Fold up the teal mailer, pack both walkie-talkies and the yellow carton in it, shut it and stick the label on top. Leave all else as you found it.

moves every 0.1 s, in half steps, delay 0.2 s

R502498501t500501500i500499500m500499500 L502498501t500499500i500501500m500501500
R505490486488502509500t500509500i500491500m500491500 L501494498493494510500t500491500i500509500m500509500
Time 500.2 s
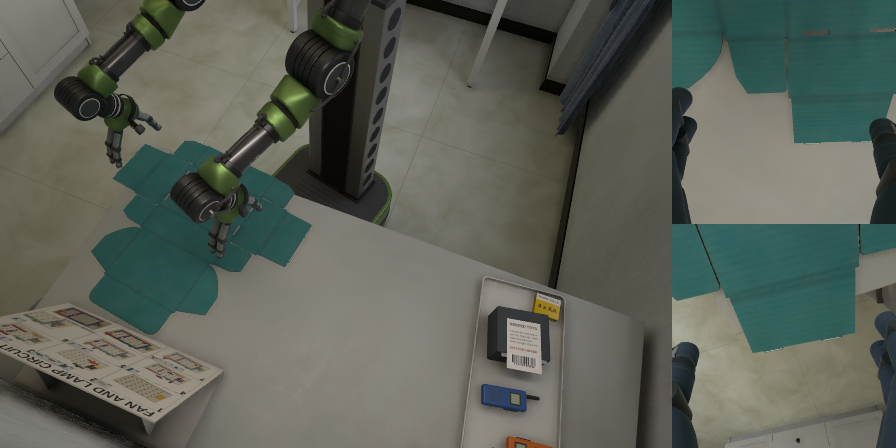C561 R375757453500600500441500419126t500425646i512574647m488574647e419669499 L450750385500600500559500581126t500575645i512426647m488426647e498662427

R510476463471506523500t500512500i500488500m500488500 L502488494479484525500t500488500i500512500m500512500
R516454427458512526500t500511499i500489499m500489499 L500474483474468533500t500489500i500511500m500511500
R522432392457520521500t500510499i500490499m500490499 L496456468473452530500t500489500i500511500m500511500
R523416363463526510500t500511500i500489500m500489500 L491438451482438521500t500489500i500511500m500511500
R523412346468528499500t500506500i500499500m500499500 L484430437492428514500t500489500i500511500m500511500
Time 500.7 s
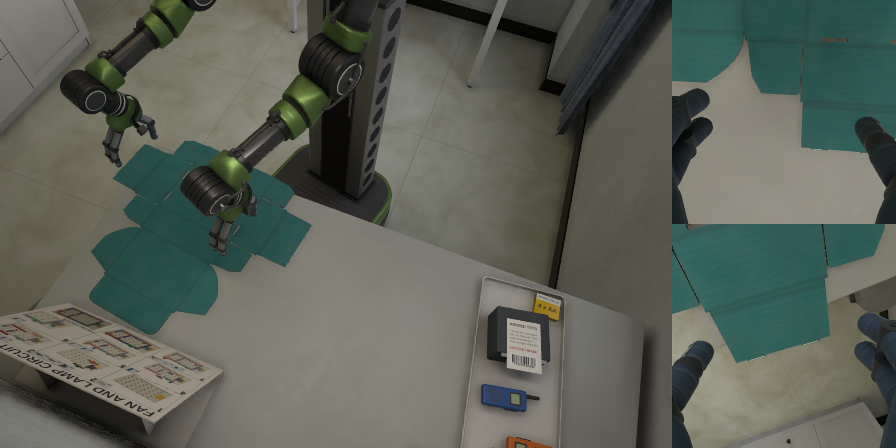C561 R377752444489598484438480424102t500440645i512559647m488559647e426673504 L449747383488599488547516587103t500561646i512441647m488441647e507669434

R521412339468530496500t500509501i500493501m500493501 L480426429500424510500t500489500i500511500m500511500
R524410339461532496500t500504500i500496500m500496500 L479426427504424508500t500489500i500511500m500511500
R527408344452536497500t500504500 L482428433503424512500t500489500i500511500m500511500
R532404348445538497500i500499500m500499500 L487430441500426520500t500489500i500511500m500511500
R537402351443542493500t500512499i500491500m500491500 L490432446499426524500t500489500i500512500m500512500
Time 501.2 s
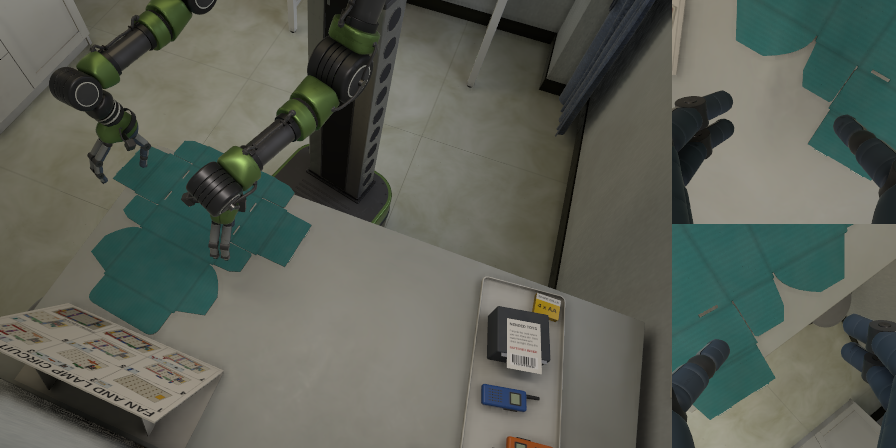C561 R380736413483592465424465445083t500450646i512550647m488550647e425670496 L445734369489597480500520598069t500543646i512458647m488458647e508668430

R539398352443544490500t500501500i500499500m500499500 L489434447499426529500t500488500i500512500m500512500
R540398351445546484500t500506500i500493500m500493500 L489436447502426531500t500488500i500512500m500512500
R540398351447546478500t500495500i500502500m500502500 L486440448504426532500t500495499i500504499m500504499
R542398352450546471500 L488442449508428533500t500486496i500511497m500511497
R545396354453546463500t500495500 L489442450511430535500t500495499i500503499m500503499
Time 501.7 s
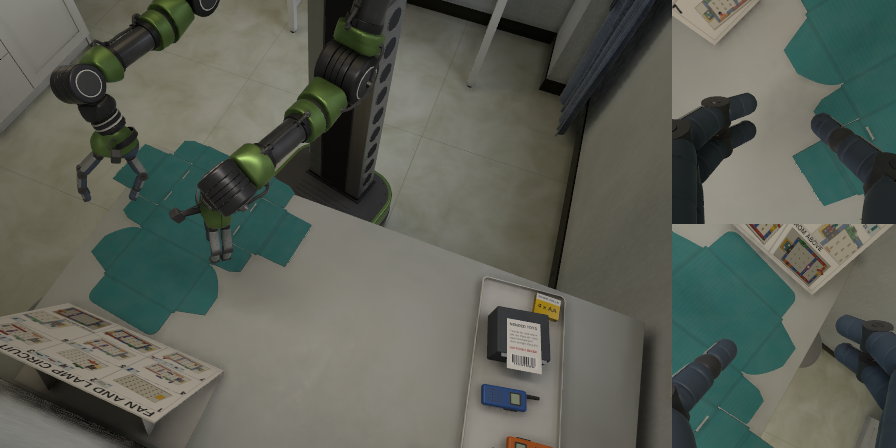C561 R387716384474576440411457484072t500456646i512545647m488545647e427668491 L443722359483595473450515585037t500527646i512474647m488474647e511668429

R548392357458544456500 L491442451516430536500t500489497i500508498m500508498
R548390357462544450500 L491442451517432537500t500503501i500498501m500498501
R540410385472536457500 L491442451520432537500t500505502i500498502m500498502
R526440427 L491442451524434538500
R512472467 L491442451529436538500i500499501m500499501
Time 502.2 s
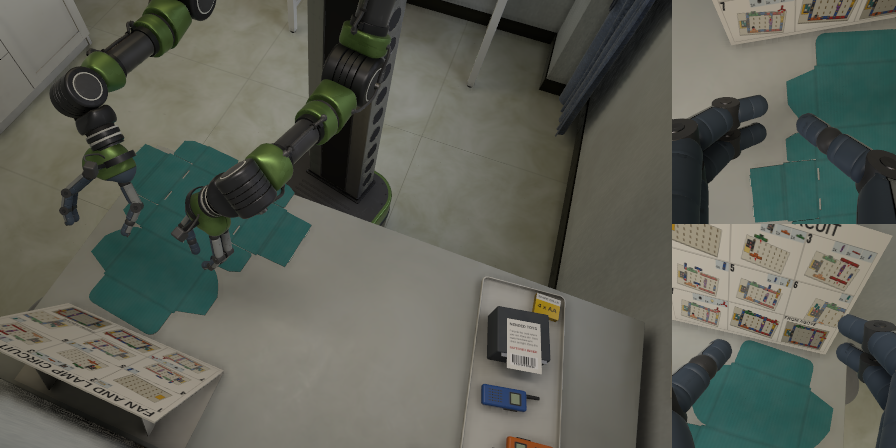C561 R396697356474566429403483520079t500451646i512548647m488548647e427661479 L440711349474593473416492554027t500521644i512478646m488478646e515669428

L491440451532440541500
L490442453535442540500
R500498503498500499500 L491442451538444540500
L491444451539446541500
L492442450542448544500
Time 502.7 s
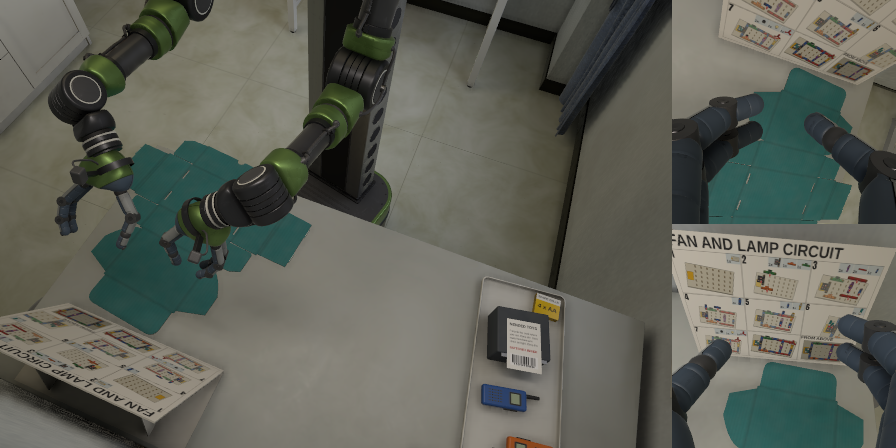C561 R397693351475565428404490525079t500451646i512548647m488548647e427660476 L438700339460589480408462512030t500524646i512477647m488477647e516668425

L492452460536458536500
hold
R499498504
hold
hold
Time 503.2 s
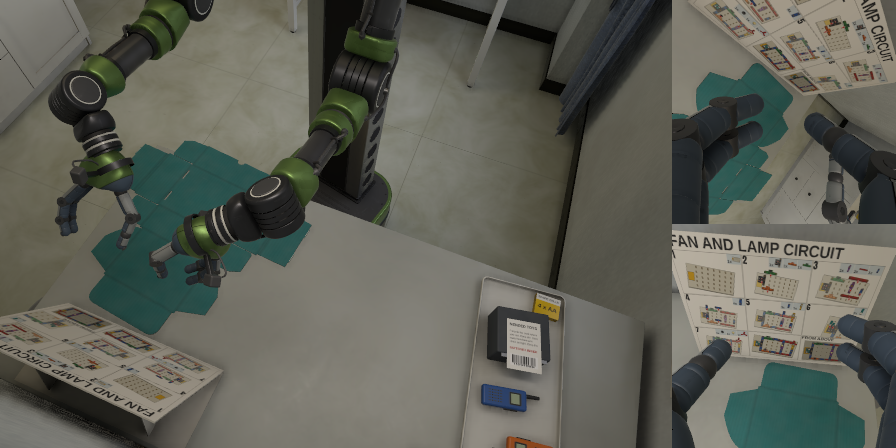C561 R397693351475565428404490525079t500451646i512548647m488548647e427660477 L437693332447583486419445480030t500524646i512477647m488477647e517666421

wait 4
R502496504 L501496506
hold
R501496506
hold
hold
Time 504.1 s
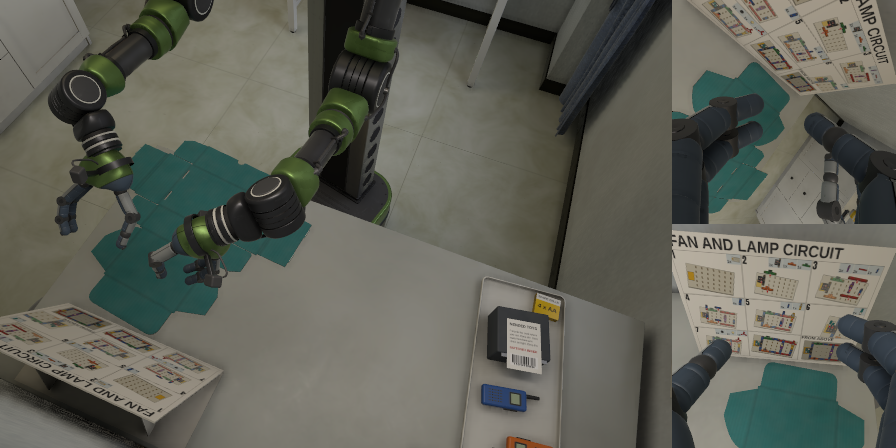C561 R397693351475565428404490525079t500451646i512548647m488548647e427660477 L436692332446583486419445479030t500524646i512477647m488477647e517667422

hold
hold
B498496502
B492485507
B485470514
R496494512 B479458520
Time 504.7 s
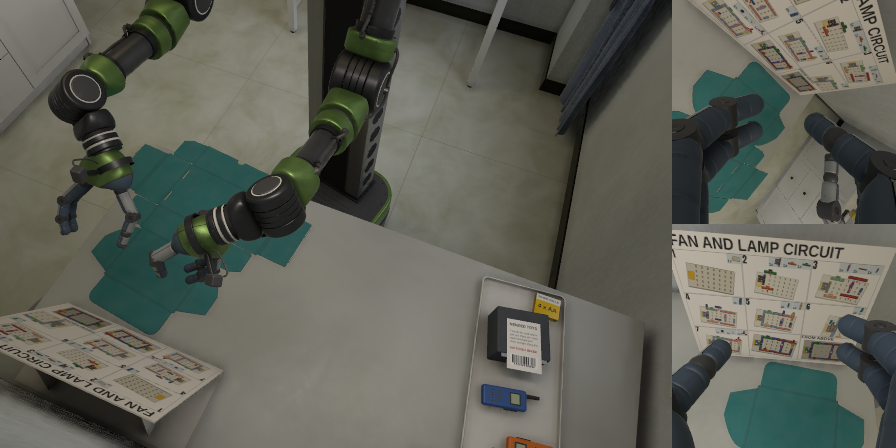C561 R398694352475565428403490524079t500451646i512548647m488548647e426660478 L437693333446583486420445479030t500524646i512477647m488477647e517667424

B476451522
B475450522
B477454521
B483465517
B490480510
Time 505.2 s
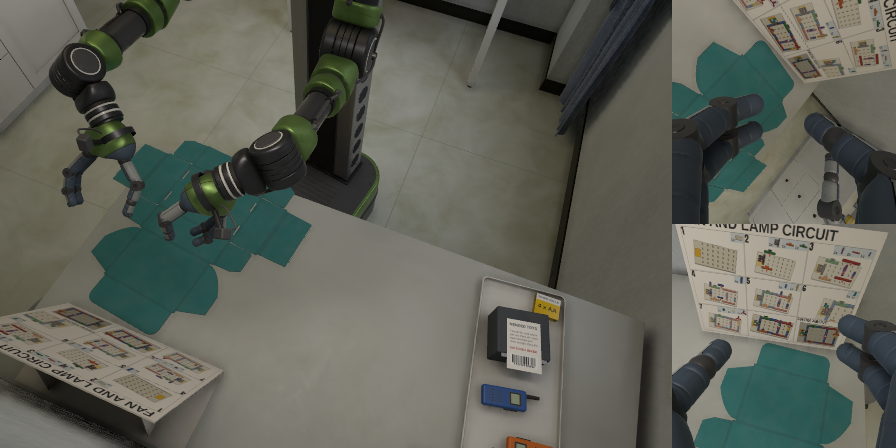C561 R396692370481564426402491517079t500451646i512548647m488548647e416660496 L437691354448583481421445473030t500524646i512477647m488477647e511667449

hold
hold
hold
hold
hold
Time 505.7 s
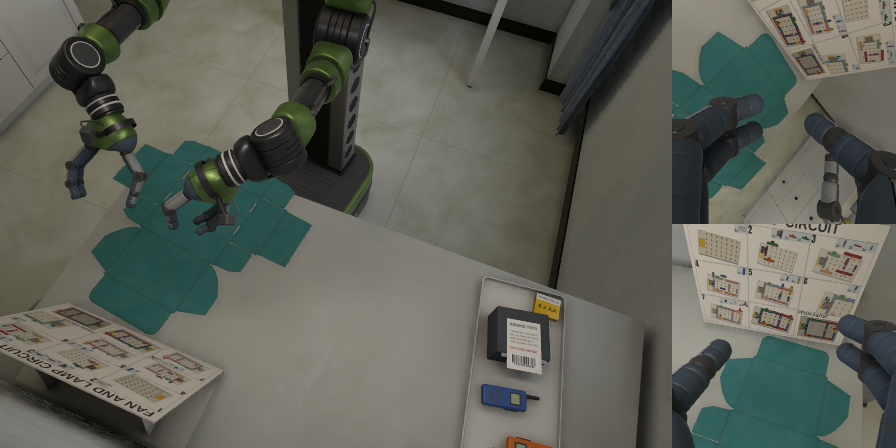C561 R398694370482565426402490515079t500451646i512548647m488548647e414659499 L439693355448583481422445471030t500524646i512477647m488477647e509666453

hold
hold
hold
hold
hold
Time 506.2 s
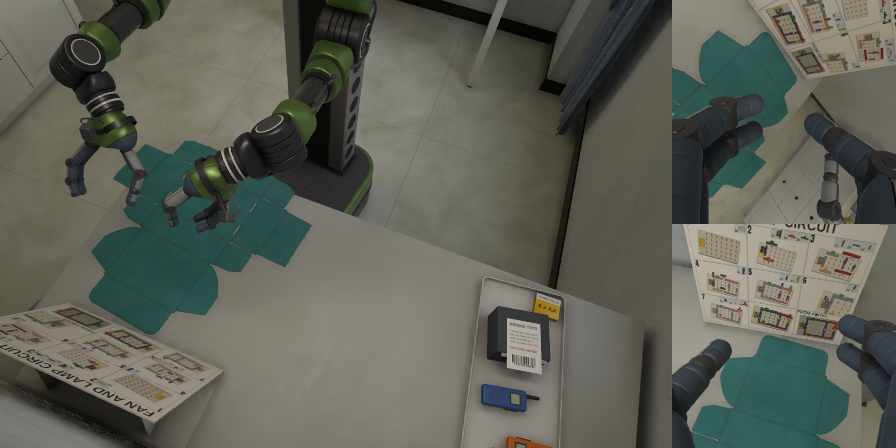C561 R397693372482565426402490515079t500451646i512548647m488548647e414660499 L438692357448583481422445472030t500524646i512477647m488477647e509667454

hold
hold
hold
hold
hold
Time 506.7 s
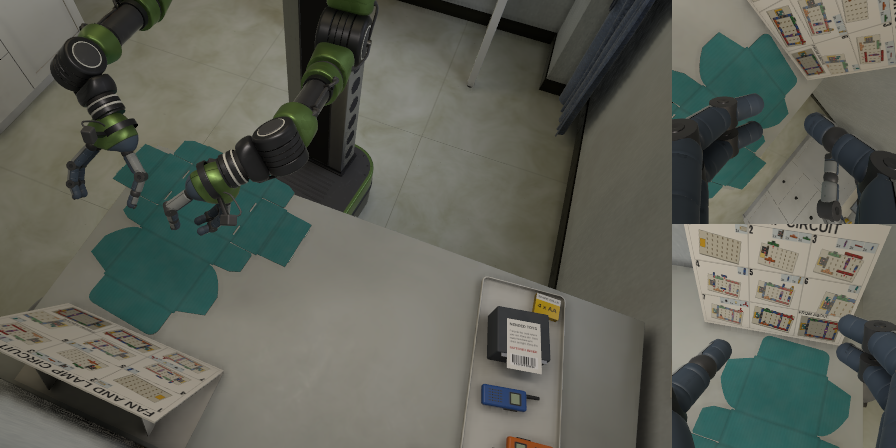C561 R398693371482565426402490515079t500451646i512548647m488548647e414660499 L438692356448583481422445471030t500524646i512477647m488477647e509667454

R499506502e498502496 L499506502e498504496
R502514501e498512496 L500514500e498514496
R500526503e498524496 L500526503e498526496
R500536503e498536496 L500536503e498538496
R499548504e498546496 L500546503e498548496
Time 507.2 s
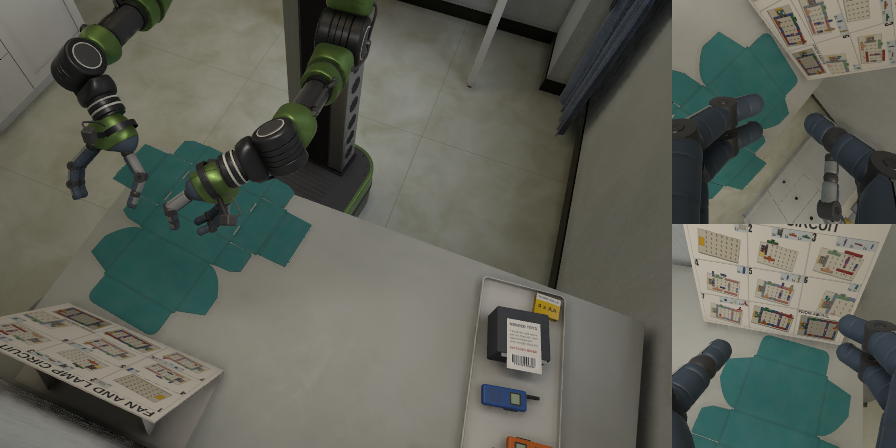C561 R397695371482565426402490515079t500451646i512548647m488548647e414662499 L438694356448583481422445471030t500524646i512477647m488477647e509668454

R499558504e498552496 L500558503e498554496
R500568503e498556496 L500568503e500556497
R500568503e498556496 L500568503e500558497
R500564503e498556496 L500564503e500558497
R500558503e498556496 L500558503e498558496
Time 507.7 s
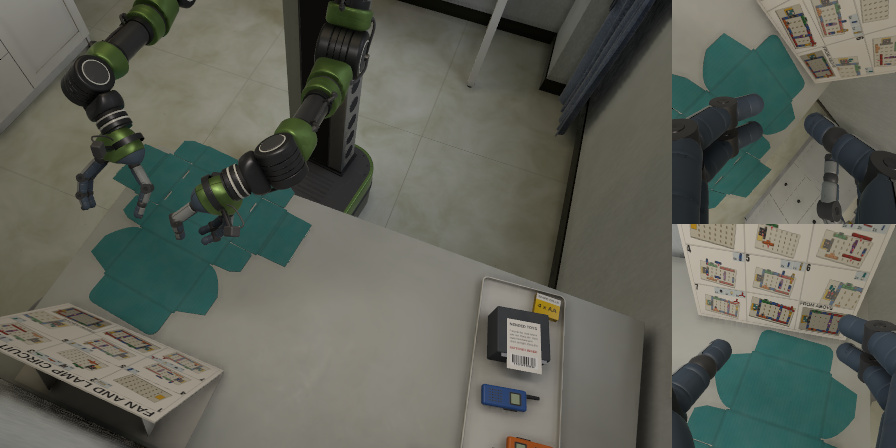C561 R397706372482565426402490515079t500451646i512548647m488548647e414672499 L438705356448583481422445471030t500524646i512477647m488477647e509678454

R500556503e498556496 L499558504e498558496
R500558503e498556496 L499558504e498558496
R500560503e498556496 L499560504e498558496
R500558503e498556496 L500556503e498556496
R500554503e498554496 L500554503e498556496
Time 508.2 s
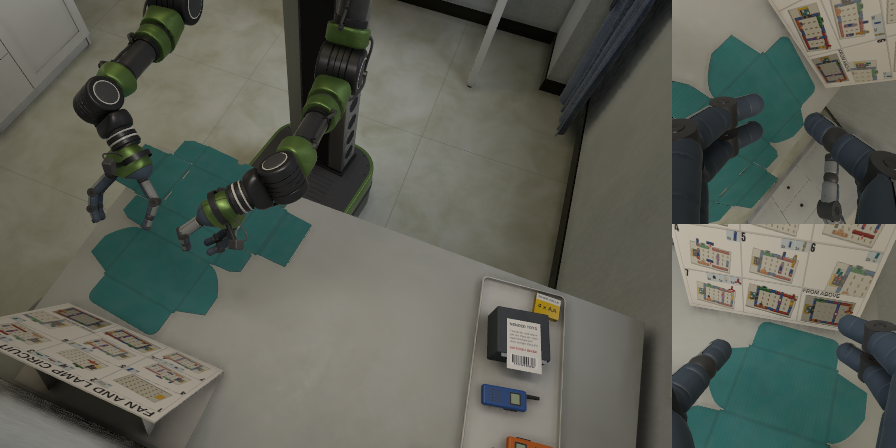C561 R397718372482565426402490515079t500451646i512548647m488548647e414683499 L438717356448583481422445471030t500524646i512477647m488477647e509690454

R500556503e498554496 L500556503e498554496
R500554503e498554496 L500556503e498554496
R500554503e498554496 L500554503e498554496
R499552502e498554496 L499552502e498554496
R499556502e498554496 L499554502e498556496
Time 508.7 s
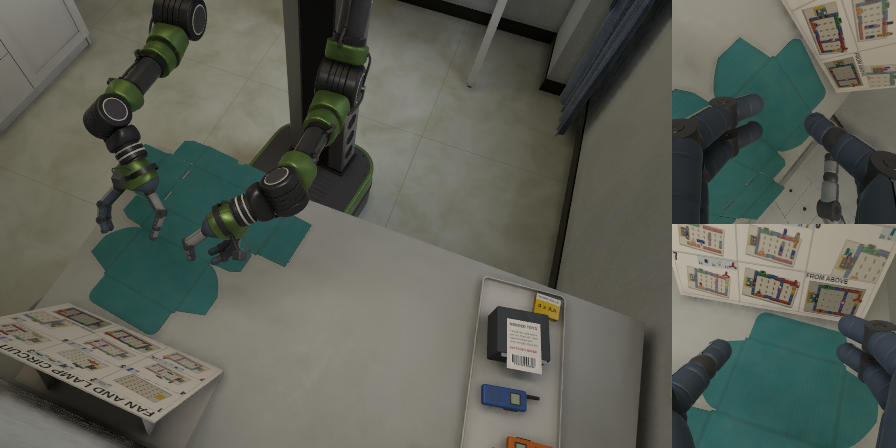C561 R398729372482565426402490515079t500451646i512548647m488548647e414694499 L438728356448583481422445471030t500524646i512477647m488477647e509701454

R499554502e498556496 L499554502e498556496
R500556503e498556496 L500558503e498558496
R500556503e498556496 L500558503e498558496
R500558503e498556496 L500558503e498558496
R500558503e498556496 L500556503e498558496
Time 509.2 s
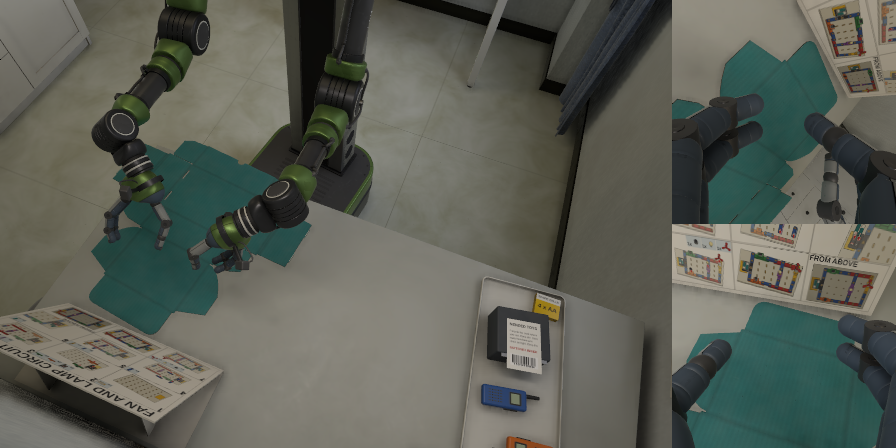C561 R397740371482565426402490515079t500451646i512548647m488548647e414705499 L438739356448583481422445471030t500524646i512477647m488477647e509712454

R500558503e498556496 L500558503e498558496
R500558503e498556496 L500558503e498558496
R500556503e498556496 L500556503e498556496
R500556503e498556496 L500556503e498556496
R499554504e498556496 L500554503e498556496
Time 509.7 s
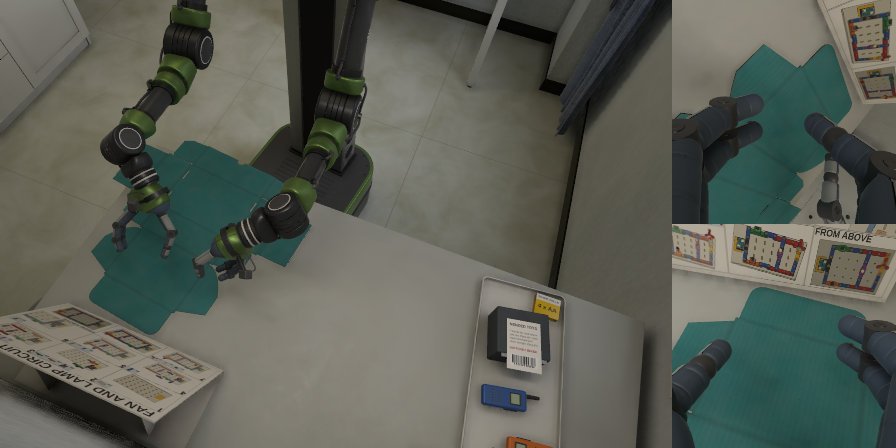C561 R397753371482565426402490515079t500451646i512548647m488548647e414717499 L438752356448583481422445471030t500524646i512477647m488477647e509724454

R499554504e498556496 L499554502e498556496
R500550503e498556496 L499548502e498556496
R500542503e498552496 L499540502e498552496
R500530503e498540496 L500530503e498540496
R500518503e498524496 L500518503e498524496
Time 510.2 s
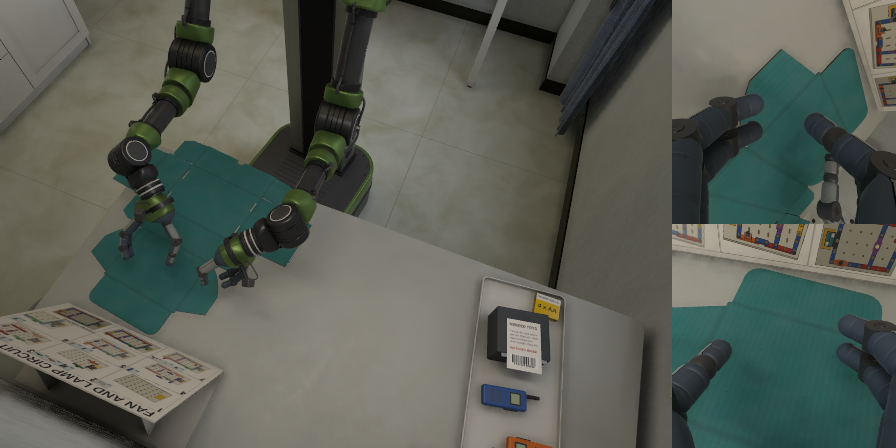C561 R397762372482565426402490515079t500451646i512548647m488548647e414728499 L438761356448583481422445471030t500524646i512477647m488477647e509735453

hold
hold
hold
R499506502 L499504502
R498530503 L498518503
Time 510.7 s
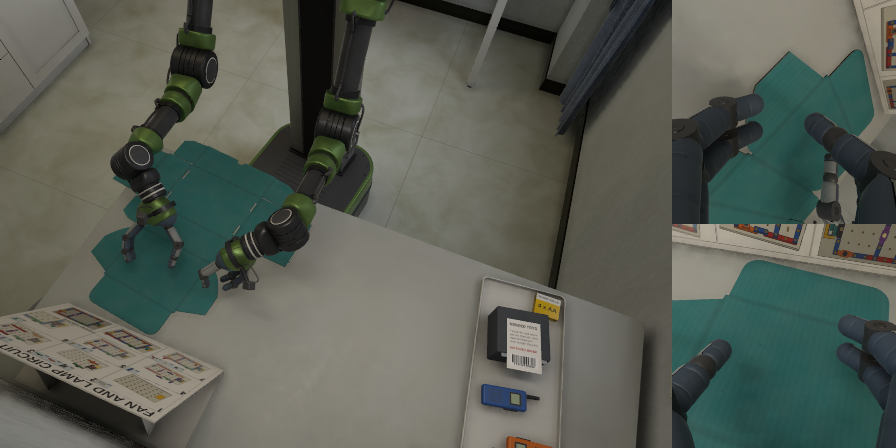C561 R397764372482565426402490515079t500451646i512548647m488548647e414731499 L438763356448583481422445471030t500524646i512477647m488477647e509738453

R495556504 L495536504
R496572505 L493550502
R496570505497502500500 L493558502499500502500
R498560503 L493554502
R499550504 L495548504
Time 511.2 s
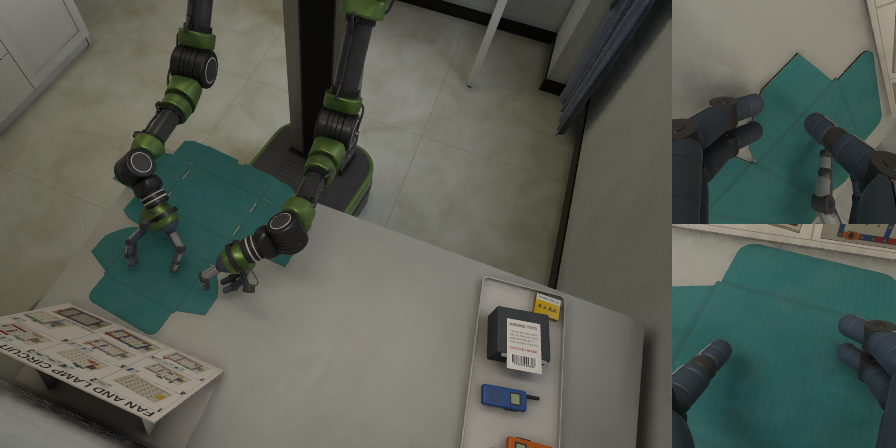C561 R397774372482565426402490515079t500451646i512548647m488548647e414731499 L437770356448583481422445471030t500524646i512477647m488477647e509738454

R500532503 L493532502
R499526504502500501500 L489518502
R499526504 L478508499
L470504498
L474504498
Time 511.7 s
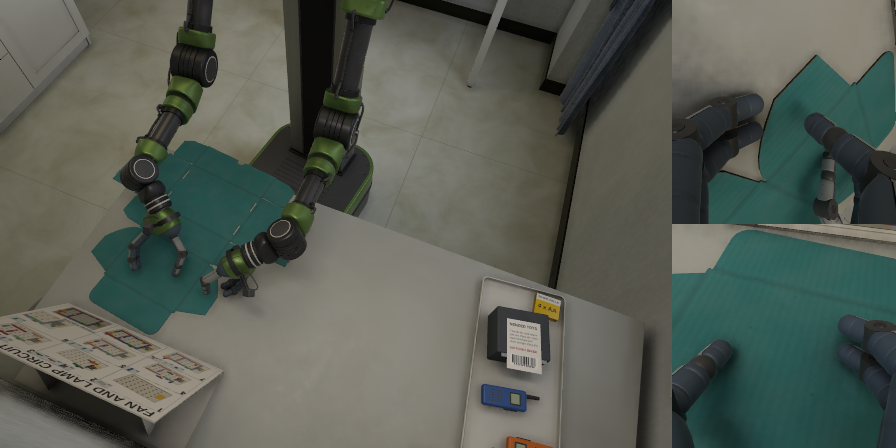C561 R397777372482563424402491516079t500451645i512548647m488548647e413731499 L436776357447583480422444472030t500524646i512477647m488477647e508738454

hold
L490502500497502508500
Rt500498501 L493500502495502516500m500503500
L498498503493500522500
L499494504492500524500m500505500
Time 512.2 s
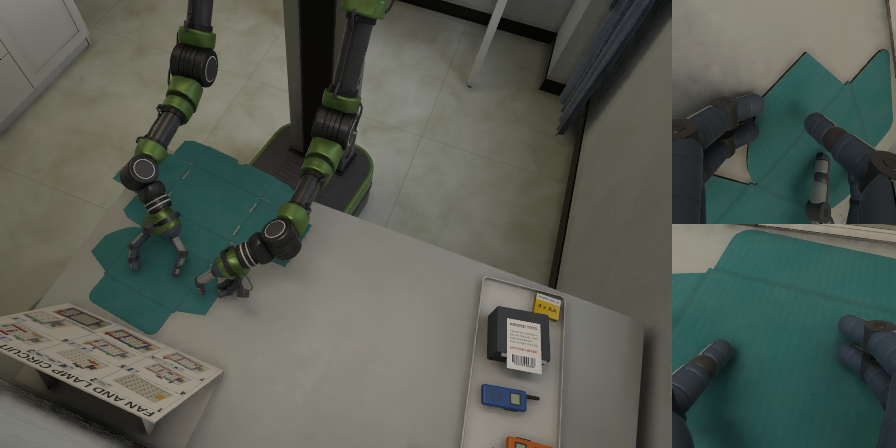C561 R397777372482563424402491516079t500452645i512548647m488548647e413731499 L434775357446582480423442473032t500524646i512477647m488473647e508737453

L498490506492498524500m500507499
L496486505492498521500
L492482507494498518500m500510498
Rt500497500 L490478507497500510500m500512498
L484474508500500503500
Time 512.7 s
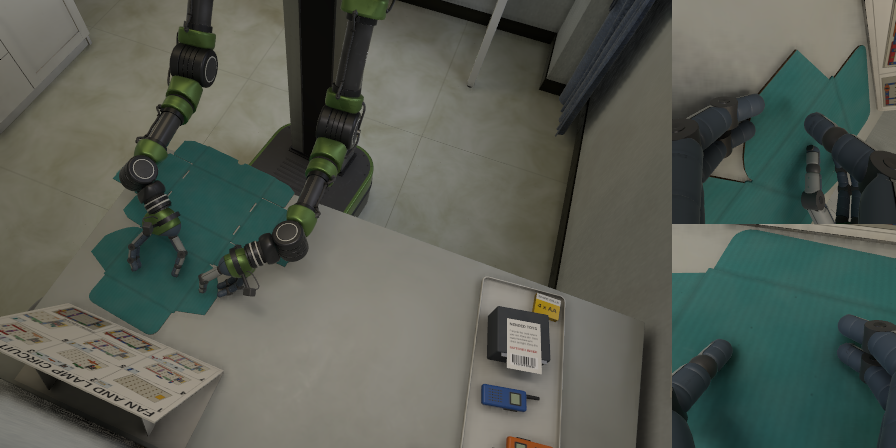C561 R397777372482563424402491516079t500452646i512548647m488548646e413731499 L434773357436573476431431476033t500524646i512477647m488470648e510739456

L480474507502500497500m500513498
L482474507504500491500m500500499
L482476507505500486500m500496501
Lm500495501
hold
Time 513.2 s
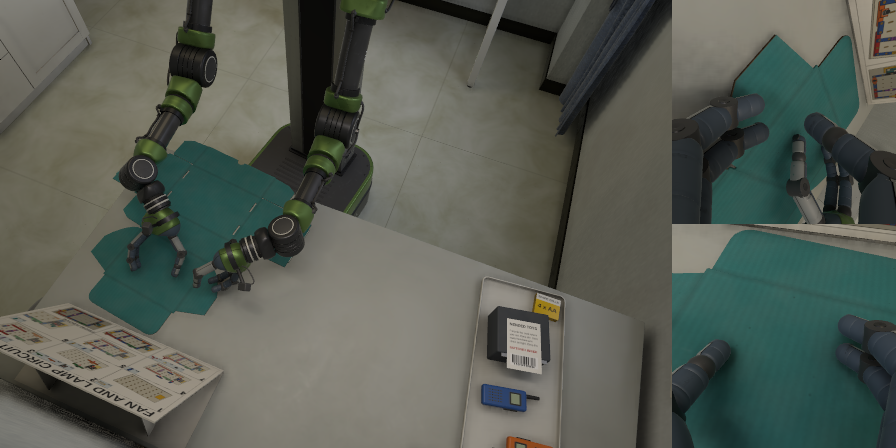C561 R396777372482563424402491516080t500450645i512548647m488547646e413731499 L431769358437574477430433475029t500524646i512477647m488480646e509739456

hold
Rm500502501 L500498500501500498500
hold
hold
Rt500498501m500502500 L498500499
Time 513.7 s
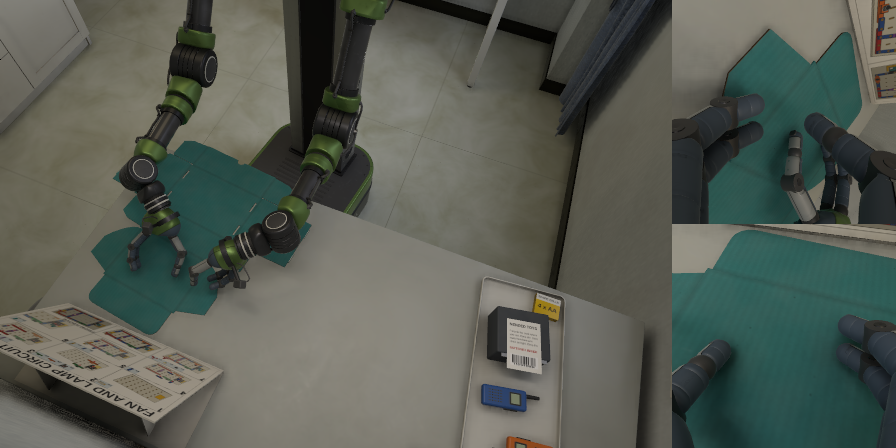C561 R396777372482563424402491516080t500451645i512548647m488547647e413731499 L430767359439576478428436474030t500524646i512477647m488477647e508739456

L501502498
L516510495503500492500
L533518492505500486500
L541530488506500482500
L538540488506500485500
L524544491504500488500
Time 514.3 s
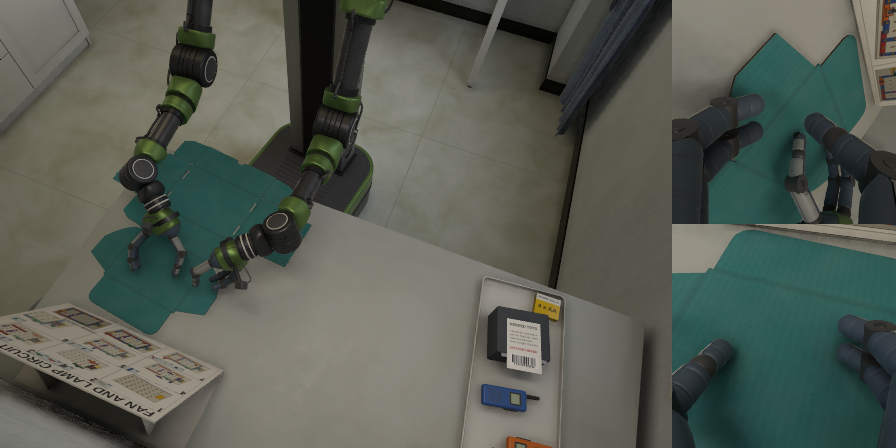C561 R397777372483563424402492516079t500451646i512548647m488548646e413731499 L433769358442579479426439473030t500524646i512477647m488477647e509738455

Rt500497500 L509540494
L501528498
hold
hold
hold
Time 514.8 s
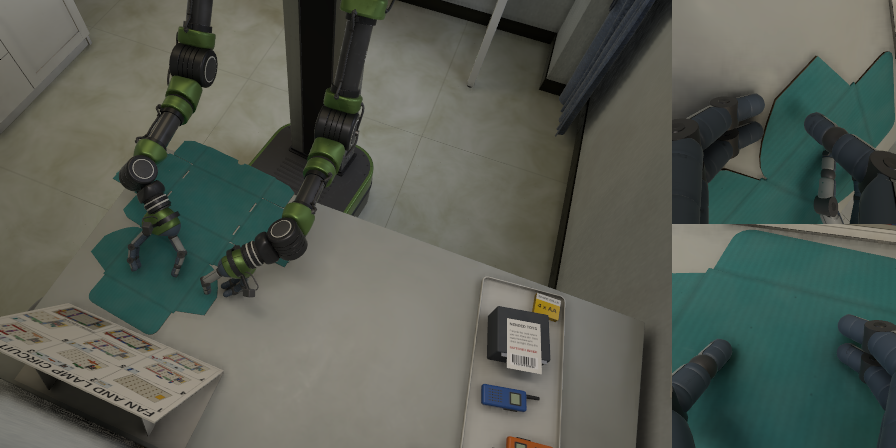C561 R396777372482563424402491516079t500451646i512548647m488548646e413731499 L437776357447583481422444472030t500524646i512477647m488477647e509738453

Rm500502501
Rt500497500 Li500499500
L496502499
L491502498500498500500
Rm500503500 L481502499
L470502498i500498500m500498500
L467502498
hold
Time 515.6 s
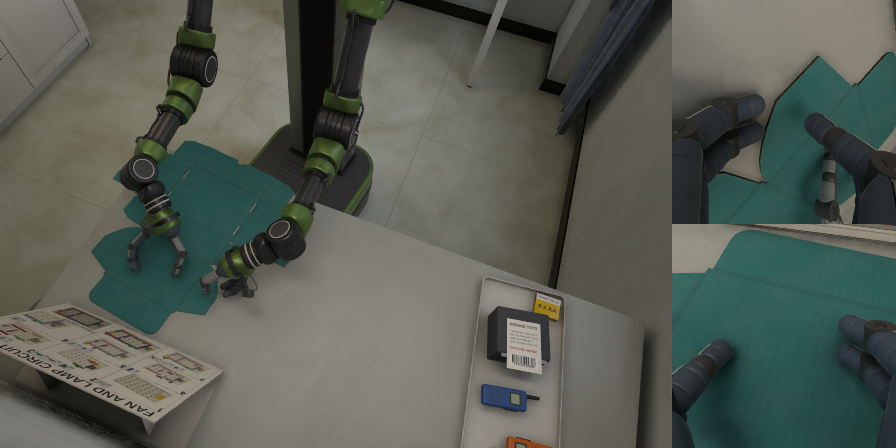C561 R397777372482563424402491516079t500451645i512548647m488548647e413731499 L435776357448583480422444472029t500524646i512478646m488478646e508737453

L486500502499500504500
Rt500496500 L492500504496500512500i500501500
L496498505493500520500i500501500m500504501
L498496506492500524500m500505501
Rt500495500 L498492506491500526500m500507500
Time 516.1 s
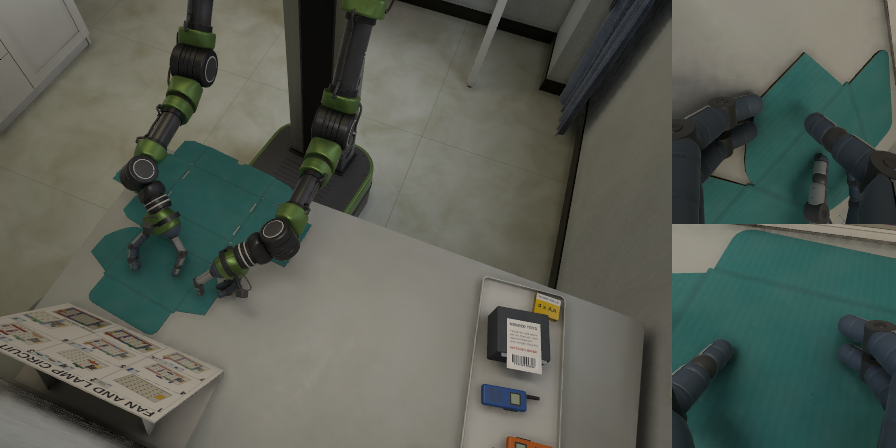C561 R397777372482563424402491516079t500452645i512548647m488548647e413731499 L433775356446582479423442472033t500524646i512477646m488472647e508737453

L498490506492500524500m500508499
L495486506495500521500m500510499
L491480508m500512498
L486476509500500507500m500514498
L480474510503500500500m500515497
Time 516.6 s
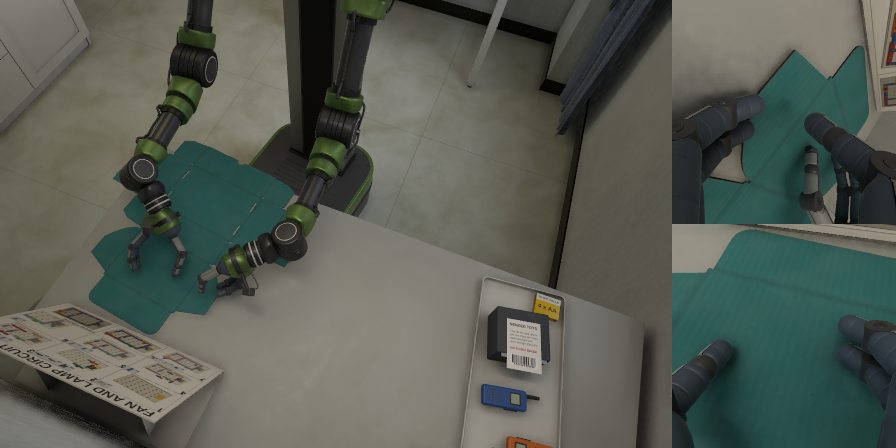C561 R397777372482563424402491516079t500452645i512548647m488548646e413731499 L434773357436572476432431476034t500524646i512477646m488470648e510739456

Rt500494501 L476476509505500494500m500516496
L472476512505500489500m500517496
Rm500502501 L473480510505500489500m500517496
Rt500494500 Lm500516497
hold
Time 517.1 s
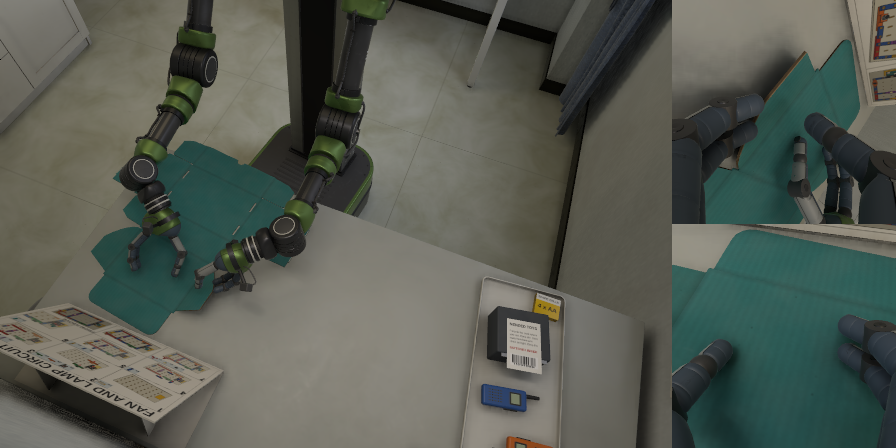C561 R397777372482563424402491516079t500452646i512548647m488548647e413731499 L432768358438575477429434475031t500524646i512477646m488475646e509739456

Rt500494500m500502500
Rm500502500 Lm500508499
Lm500504500
Lm500501500
Rt500494499 Lm500499500
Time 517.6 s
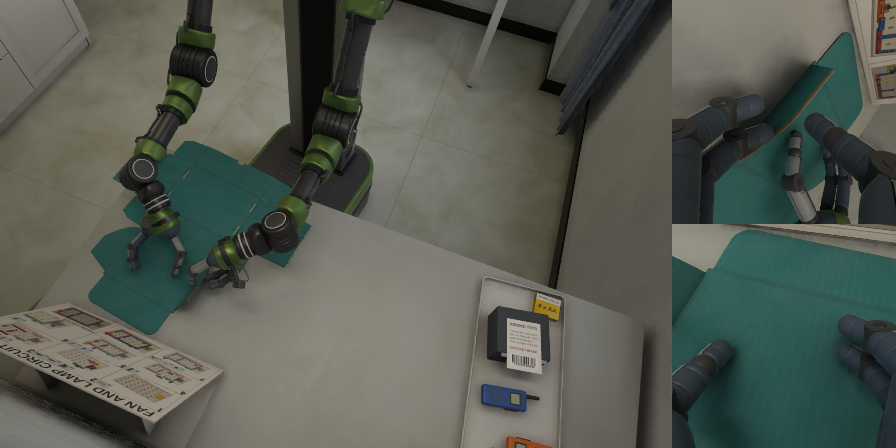C561 R396777372482563424402491516080t500451646i512548647m488547647e413731499 L429768359440577478428436474026t500524646i512477646m488486645e508739456

L509502502500500500500m500497501
Rm500503500 L526510502501502498500m500496501
R504512505 L536520502499508494500m500496501
R504484505 L536524499498518489500m500496500
R515466526 L526528499497528483500m500497500
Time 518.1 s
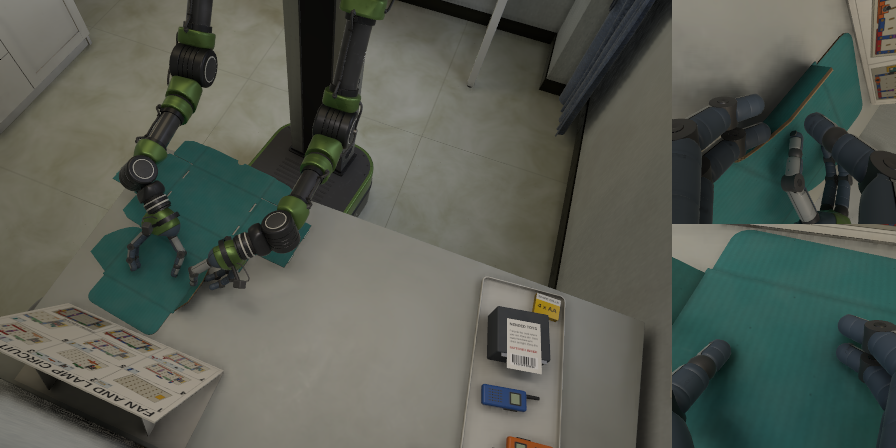C561 R396777372482562424402491516080t500451645i512548647m488547647e413731499 L431768359440577478428436474028t500524646i512477646m488481646e509739456

R536456563t500495500 L517524497495532479500m500497500
R554454602499500502500t500501500m500499500 L512522501497536478500
R567470631496500502500t500504501 L509518502497536478500
R570482641493500502500t500505501m500498500 L506516502497530480500
R571492644493500502500t500503500 L504512501
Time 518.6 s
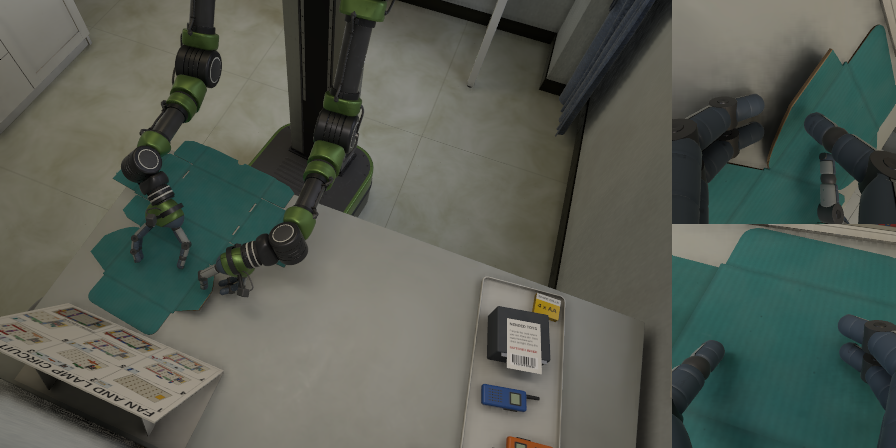C561 R401772380482564425402490516085t500447645i512548647m488550647e418740512 L436774358446583487418444490030t500524646i512477646m488477646e508735449

R572496645490500503500t500502500 L502506501499510494500
R571498646490500503500
R573498648490498503500
R571498646490498503500
R565510634492498501500
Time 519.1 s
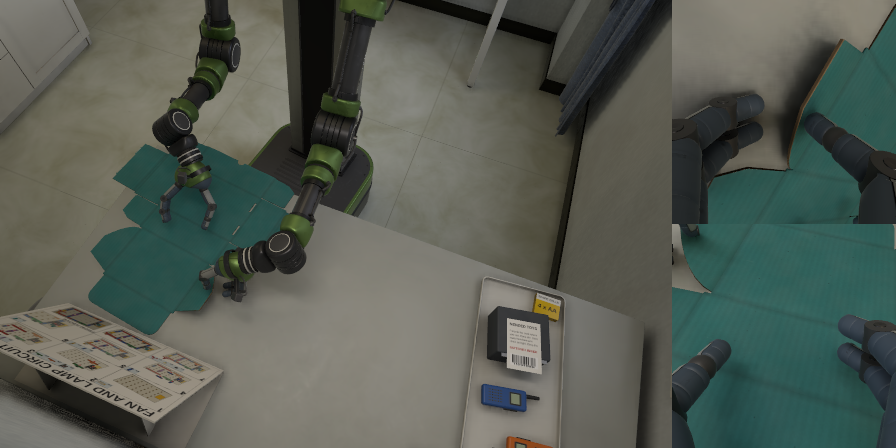C561 R415770408480560422402489516080t500451646i512548647m488548647e427750541 L436776358450586492414450500030t500524646i512477646m488477646e507732445

R558530617
R543548586496500499500 L488500499
R525560553 L467498498
R513554527 L448496497497502500500
L440494498492506501500
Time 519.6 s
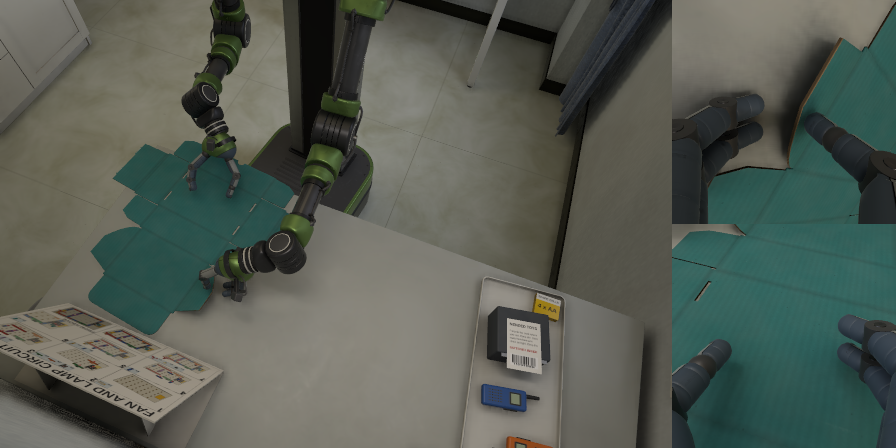C561 R427775430480556419402489516080t500451646i512548647m488548647e431750565 L436776358450586492414450500030t500524646i512477646m488477646e506732444

L446490500484512505500t500495500i500504500m500504500
L460490503475518511500
Rt500498500 L475486507469524515500t500494500i500505500m500504500
L487484511464528518500t500494500i500505500m500499500
L495484511464528518500t500494500i500505500
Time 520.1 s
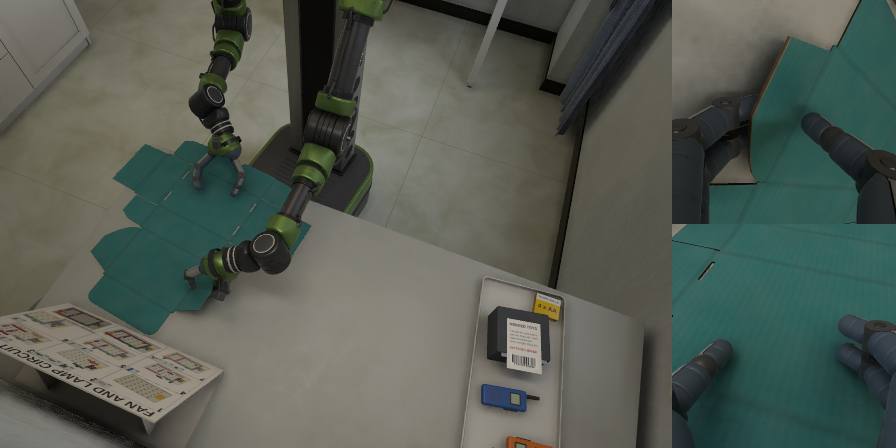C561 R428777432481554418402491517079t500452646i512548647m488548647e431750566 L426774358447584488415448510024t500520646i512480646m488479647e503730443

L496484512461530519500t500494500i500499500
Rt500497500 L496484512463530517500t500494500i500499500
L496486512465528517500t500494500
Rm500499500 L500488507472522514500t500494500
L503494502481514509500t500499499i500503499m500501500
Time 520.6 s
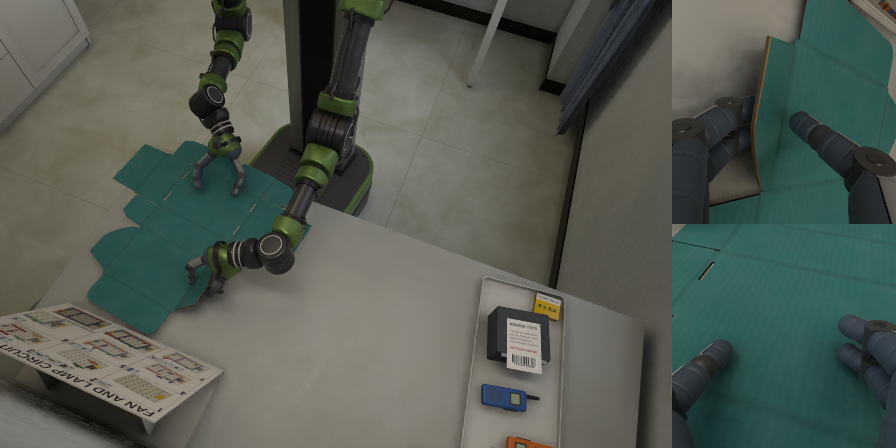C561 R428777432481553418402491517079t500452645i512548647m488548647e431750566 L425771360434573480426444539016t500511646i512479647m488478647e505731444

Rt500497500 L506500499t500494496i500508497m500506498
Rt500496500 L507504498t500487492i500515495m500513496
R500524507 L507504498t500480488i500521492m500518493
L504502498t500483490i500518493m500515495
Li500519493
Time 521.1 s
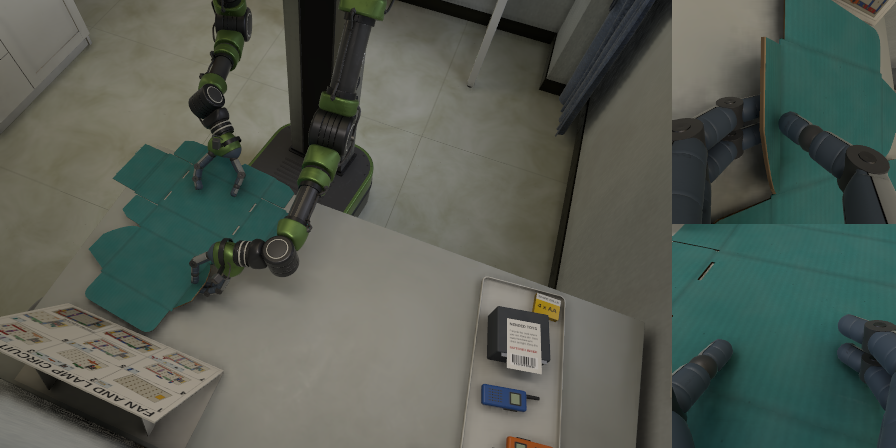C561 R428777432481553418402491517079t500452645i512548647m488548646e431750566 L425771360429567478433445550000t500501641i512484646m488486644e505731444

Rt500496500 Li500519492
hold
Lt500484491
Li500519492
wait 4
L500500497
Rm500500501
hold
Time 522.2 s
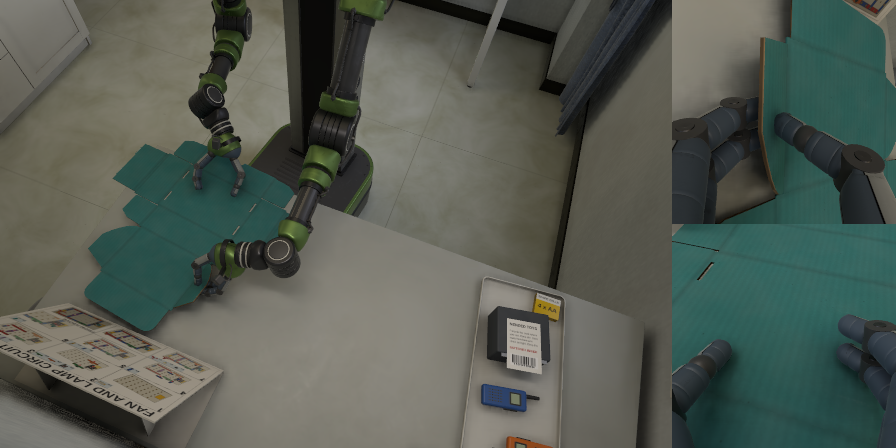C561 R427777432481553418402491517079t500451645i512548647m488548646e431750566 L426771360429567478433445550000t500500641i512484646m488488644e505731444

Rt500495501
hold
Rm500501500
Rt500495500
L502492501496504502500
L508462513486514509500
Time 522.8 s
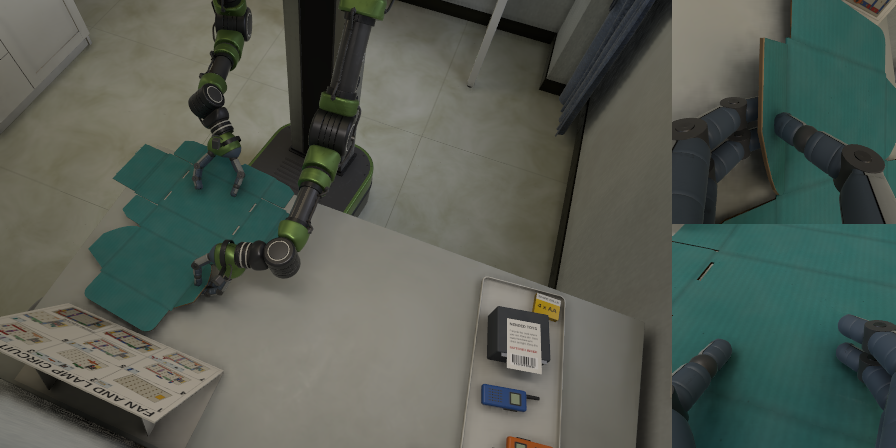C561 R427777432481553418402491517079t500451646i512548647m488547647e431750566 L426771360429567478433445550000t500500641i512484646m488488644e505731443

Rt500495499 L519426529473524517500
L529402548460534520500
Rm500502500 L539394566451538519500i500520492m500512495
L545400580445538514500m500514494
L551410592440534511500
